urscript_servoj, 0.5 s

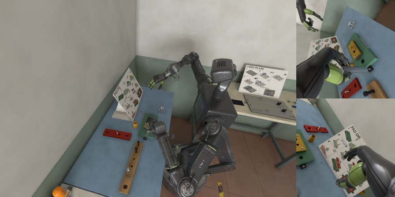R joints 136 68 -119 134 74 -52 43, 428 -190 1083, 26 1 -97, 84 50 23, 65, tips 15 7 125, 24 87 126, 6 87 126, -10 40 66, -21 40 59. L joints 43 54 -28 126 87 -76 -47, 417 163 998, 44 -5 -89, 7 100 -3, 14, tips 15 -32 124, 24 -61 125, 5 -61 125, -10 -43 56, -22 -42 50. Torso joints 399. Base. Camera 363 718 1758, 10 -75 -66, -98 -18 6
servoj([2.3751, 1.1826, -2.0822, 2.3436, 1.2829, -0.9079, 0.7571]) # right
rq_move(82) # right
set_thumb([0.015, 0.007, 0.125]) # right
set_index([0.024, 0.087, 0.126]) # right
set_middle([0.006, 0.087, 0.126]) # right
set_ring([-0.010, 0.040, 0.066]) # right
set_little([-0.021, 0.040, 0.059]) # right
servoj([0.7578, 0.9443, -0.4849, 2.1937, 1.5150, -1.3279, -0.8231]) # left
rq_move(218) # left
set_thumb([0.015, -0.032, 0.124]) # left
set_index([0.024, -0.061, 0.125]) # left
set_middle([0.005, -0.061, 0.125]) # left
set_ring([-0.010, -0.043, 0.056]) # left
set_little([-0.022, -0.042, 0.050]) # left
set_torso([0.399])
set_base([0.000, 0.000, 0.0000])

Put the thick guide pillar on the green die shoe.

servoj([2.3764, 1.1858, -2.0819, 2.3466, 1.2831, -0.9082, 0.7570]) # right
rq_move(83) # right
servoj([0.8136, 0.7816, -0.6244, 2.1768, 1.3362, -1.3264, -0.7207]) # left
rq_move(254) # left
set_thumb([0.016, -0.048, 0.119]) # left
set_index([0.022, -0.053, 0.122]) # left
set_middle([0.006, -0.053, 0.122]) # left
set_little([-0.021, -0.041, 0.051]) # left
set_base([0.000, 0.000, -0.0001])
